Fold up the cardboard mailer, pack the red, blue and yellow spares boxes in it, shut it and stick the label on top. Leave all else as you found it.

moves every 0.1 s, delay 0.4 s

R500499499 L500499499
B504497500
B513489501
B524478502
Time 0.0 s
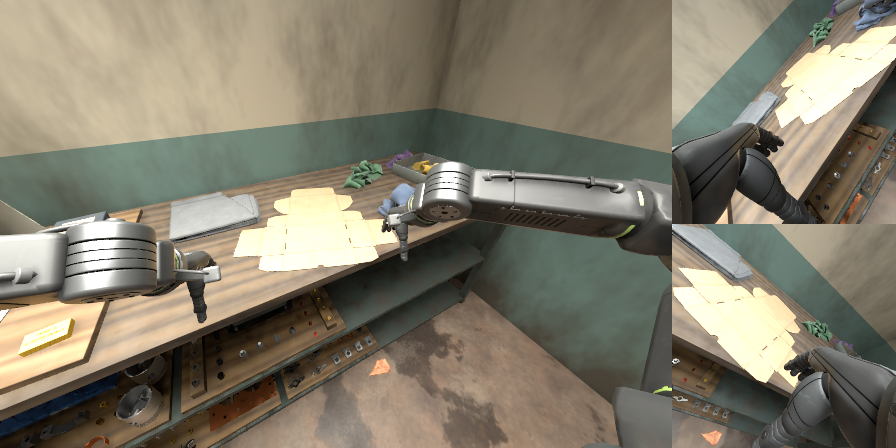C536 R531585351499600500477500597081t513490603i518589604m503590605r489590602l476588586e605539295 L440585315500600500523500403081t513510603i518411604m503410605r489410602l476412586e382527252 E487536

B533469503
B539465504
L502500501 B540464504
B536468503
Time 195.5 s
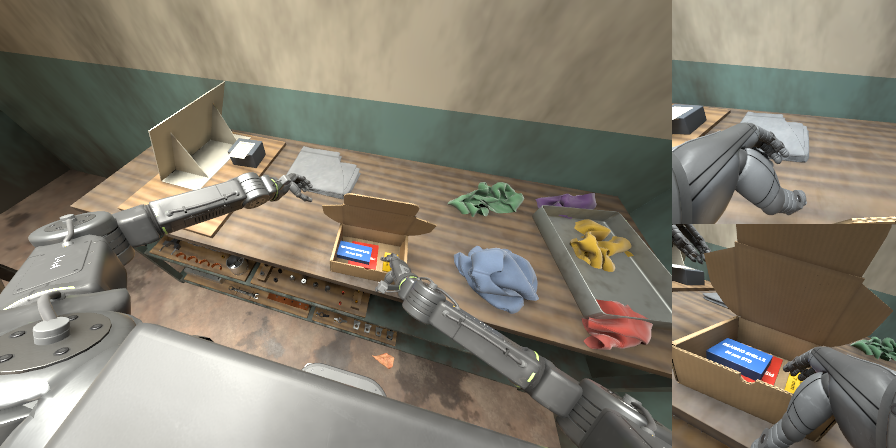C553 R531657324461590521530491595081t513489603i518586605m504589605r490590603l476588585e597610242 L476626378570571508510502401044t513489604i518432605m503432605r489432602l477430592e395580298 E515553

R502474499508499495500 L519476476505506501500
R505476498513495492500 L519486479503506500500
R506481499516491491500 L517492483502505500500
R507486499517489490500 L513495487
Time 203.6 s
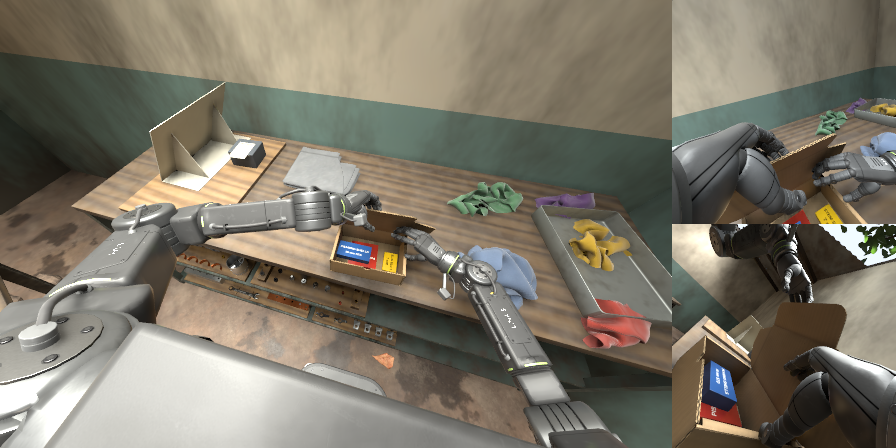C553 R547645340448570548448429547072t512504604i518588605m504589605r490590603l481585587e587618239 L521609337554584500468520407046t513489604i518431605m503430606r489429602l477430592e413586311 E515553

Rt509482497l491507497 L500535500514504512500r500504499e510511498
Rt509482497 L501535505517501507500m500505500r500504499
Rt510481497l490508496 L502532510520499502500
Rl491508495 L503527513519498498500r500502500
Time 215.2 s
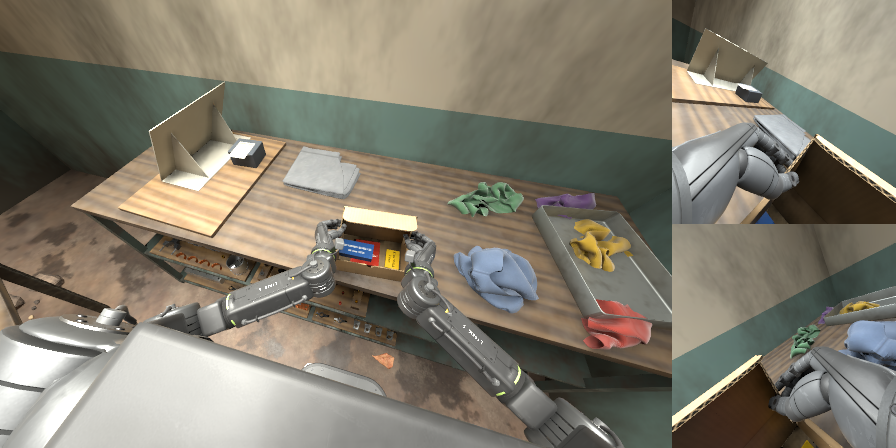C553 R549634340467538587593499536007t514531605i518552607m503549606r490550601l477542592e588618236 L501634350567538564569501428005t514469604i517451607m504452606r490445601l476460592e420620274 E515553

R497519489498498490500 L497520489e500504483
L498512493t501491497m499502500
R497505497t500508497i499487495m500500501 L500506496500502499500
hold
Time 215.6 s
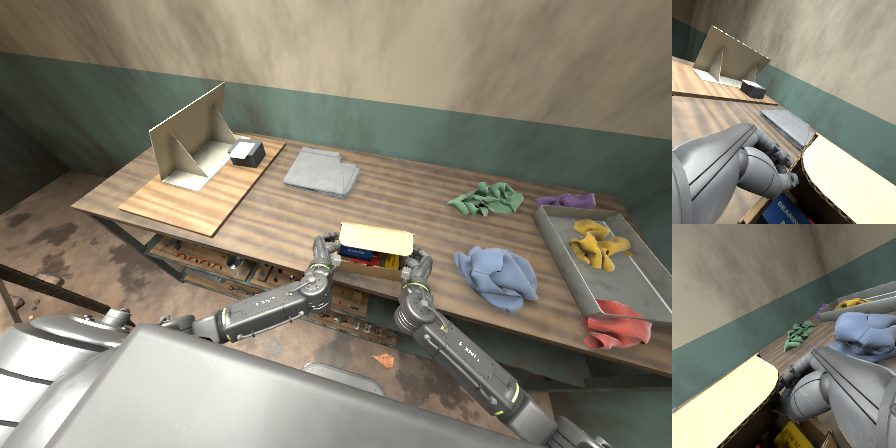C553 R547642334468539587594499535005t513531605i518551607m504546605r490550601l477542592e585620230 L499642344566539565570501428004t513469604i517451607m504453605r490445601l476460592e419621268 E515553

hold
R497501500500499500500m500498498l496501501
hold
hold
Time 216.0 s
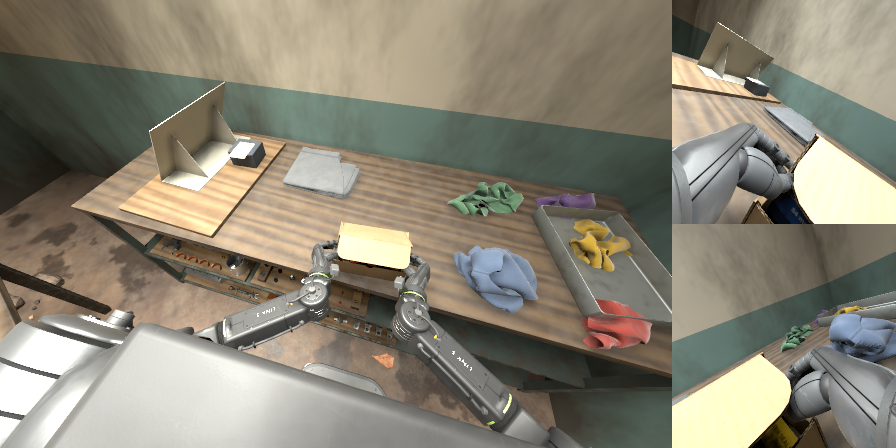C553 R547646331471543586593491536003t513532605i517550606m503545604r490550601l479542591e583621227 L498647342566538565570501428003t513469604i517452607m503454605r490445601l477460592e419622264 E515553

Rt501509497m500500501l494501501 L501497498t501493498i500511497m501500500
L501495498t500497499i500504499m501500500
L501495499t500501500i499500500m500499500r500499500l500499500
L500496497t500501500i499498500r500498500l500498500
Rt499508497m500500499l493502500 L499495487500505500500t500502500i500496500m499498500r500497500
L495493476500508500500t500503500i500498500m500497500r500497500l500497500
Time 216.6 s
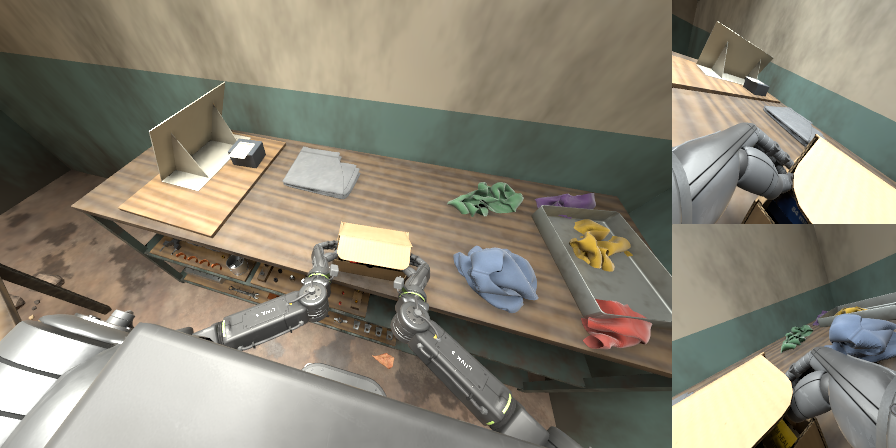C553 R547647331471543586593491536003t513531604i517550606m503544604r490550601l479542592e583621227 L498647342567537565569501428004t513470605i518452607m503454606r490445601l477459592e419622264 E515553

R498501499m500499499 L484492467500509500500t500506500i500493499m500494499r500494500l500493500
L472490466500508500500t500510500i499490498m500491499r500489501l500482500
R498501499 L461480477t500514500i500487498m500488500r500484501l499483501e455475479
L458469490501504500500t500517500i500486498m500487500r500482501l499482501e458473480
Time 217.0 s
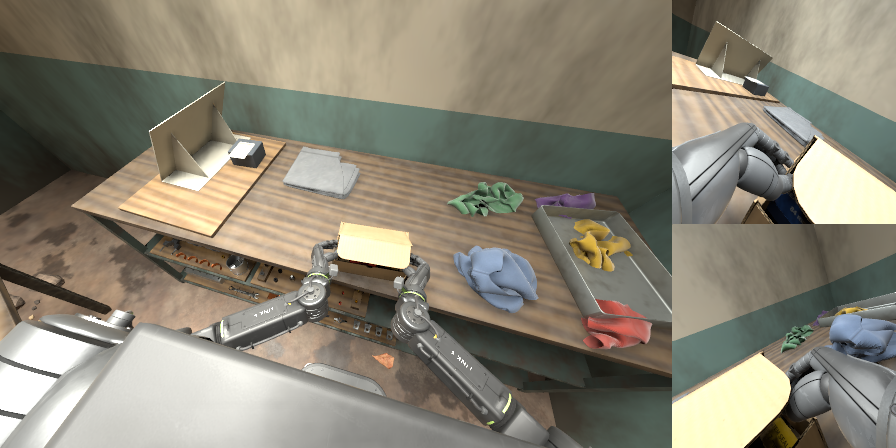C553 R547646331471543586593491536002t514532604i517549606m503544605r490550601l479542592e583621227 L498645341568538563568500427008t513471605i517448608m503452606r490443601l477458592e418622263 E515553

Rl492502501 L470463500501507503500t500515500i501489499m501486500r500486500l499483500e464473494
L486463504502512506500t500508500m500489500r500493499l501488499
L500470506503517509500m500493500r500499499l501493499
L506479507503519510500m500497500r500502500
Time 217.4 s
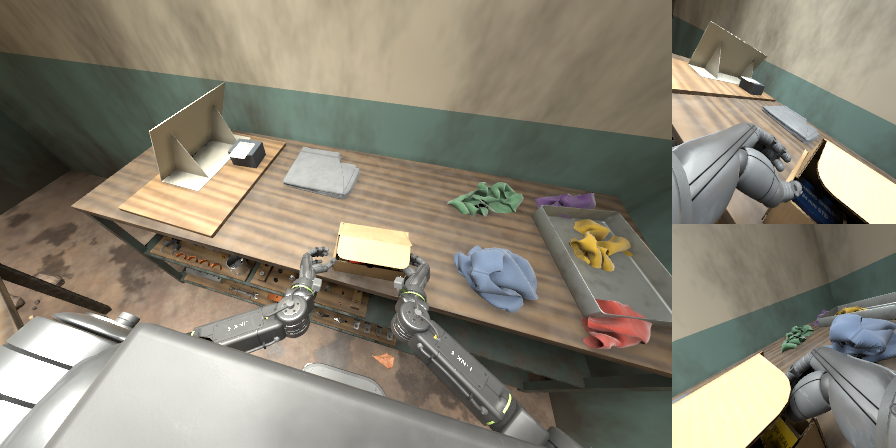C553 R547646331471543586593491536002t514532604i517549606m503544604r490550601l479542591e583621227 L490642330573538557561500421028t513481605i517438606m503442605r490432602l477442592e405616258 E515553

L509485507503521510500r500504500
Rl491502501 L510488506502521511500r500504500
L511489506501521511500r500504500
L512490507501520512500r500504500
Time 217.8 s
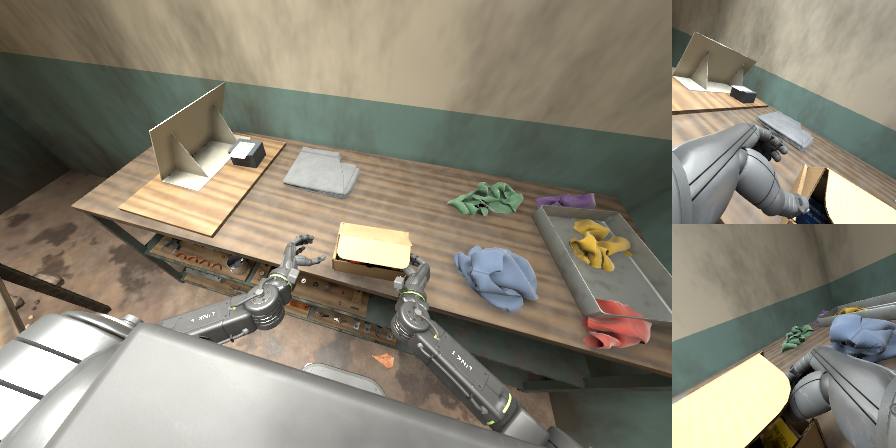C553 R547646332471543586593491536002t514532604i517549606m503544604r490550601l478543591e583621228 L483630330577542548551504414054t513494605i518427605m503428605r490419602l477426592e394606259 E515553

L513491507501520512500
L514492507501520513500
L516493508500520514500
L519494508499519515500
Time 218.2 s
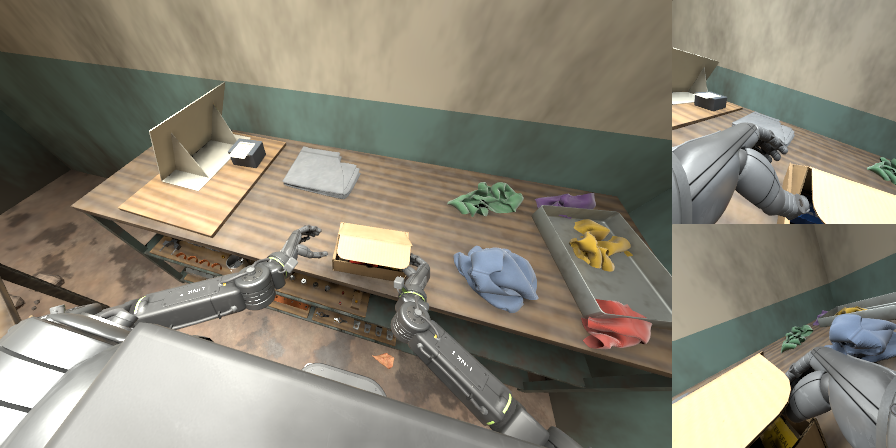C553 R547646331471543586593491536002t514532604i517549606m503544604r490550601l478543591e583621227 L487626332581551530528512405054t513494605i518427605m503427605r490424602l477425592e389598269 E515553

L524495508497517516500
L529497507496514518500e525489545
L537502503495509520500e539500546
L544508498495504522500e552511545
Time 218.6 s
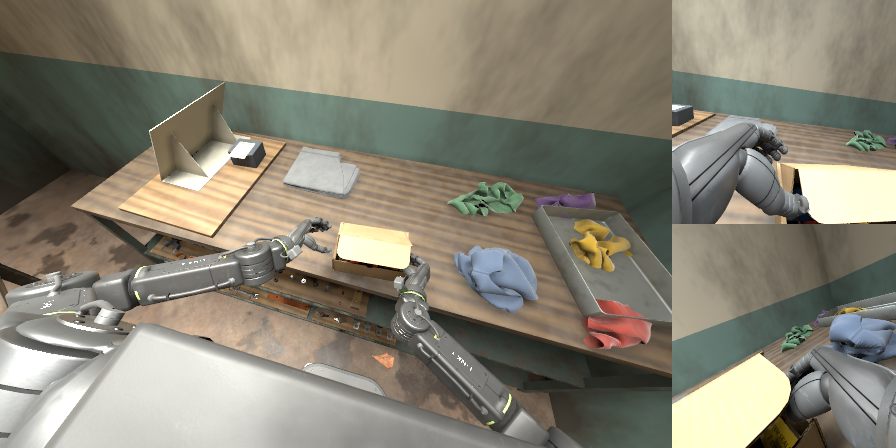C553 R547646331471543586593491536002t514532604i517549606m503544604r490550601l478543591e583621227 L493624335576564509500515401054t513494605i518427605m503427605r490426602l477425592e390590284 E515553

L549514494495502523500
L550518492497502522500e567515537
L544519492500507519500e559508530
L536517492503511515500e546503521
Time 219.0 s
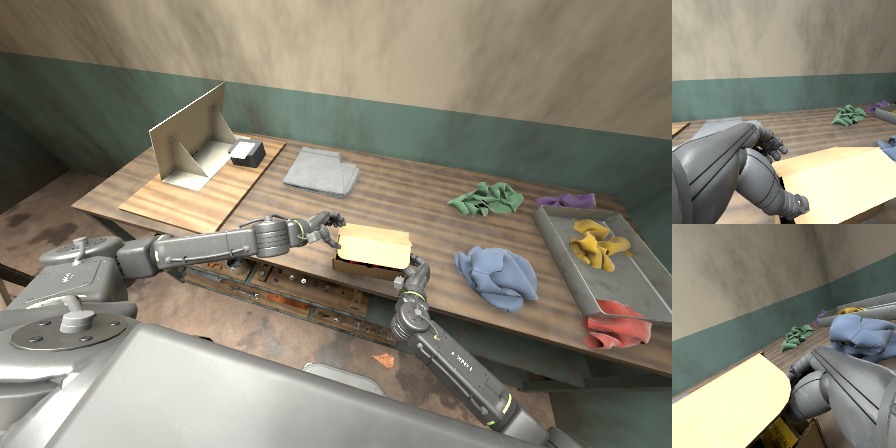C553 R547646331471543586593491536002t514532604i517549606m503544604r490550601l478543591e583621227 L501624337564577497484509402054t513494605i518427605m503427605r490426602l477425592e397588295 E515553

L522511494503510510500
L510506496
Lm500503500
Lr500502501
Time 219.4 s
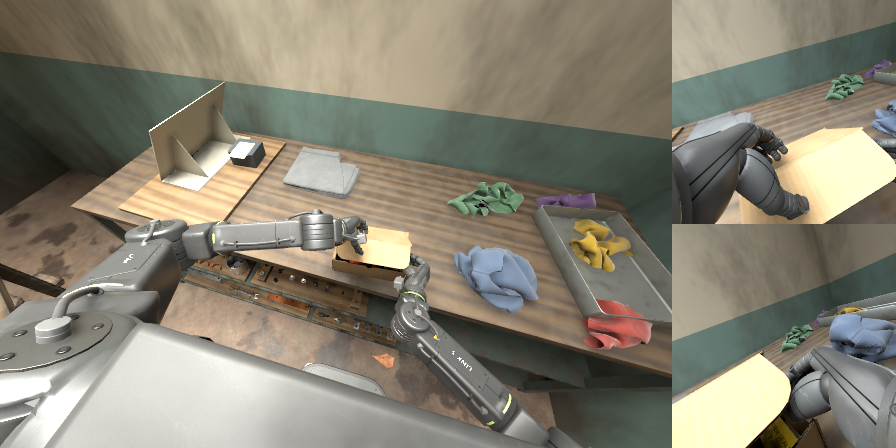C553 R547646331471543586593491536002t514532604i517549606m503544604r490550601l478543591e583621227 L517630335542590491479500402054t513494605i518427605m503427605r490426602l477425592e417593308 E515553

Lm500504500
Lm500505500r500503501
R498498500t500504499i500494499l496501501 Lm501505500r500503500
R498496500t500501500i500500501l499500500 Lm501506500
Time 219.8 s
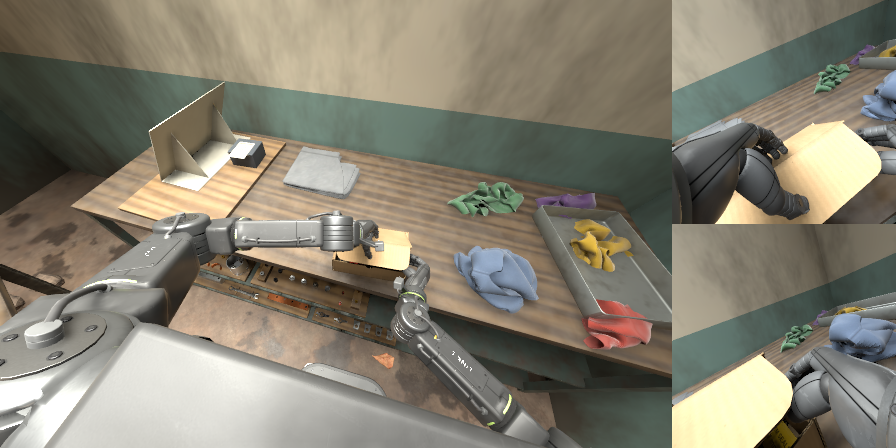C553 R547647331471543586593491536002t513532604i516549606m503544604r490550601l480543591e583621227 L522633334533594491471501404056t513494605i518427605m503424605r489425602l477425592e424593311 E515553

R498494500t500499500i500501500m500501500r500501500l500501500 Lr500504500
Rt500499500i500501499m500502500r500502500l501500499 Lm500506500
R497495493t500498499i500502499m500503500r500503500l500503500
R494493479t500497500i500502499m500504500r500504500l500503500 Lm500506500
R497492466500500497500t501490500i500507499m500510501r500509501l498512501
R506491458499500492500t501484500i501512498m500516500r500513501l498517501 Lr500500499
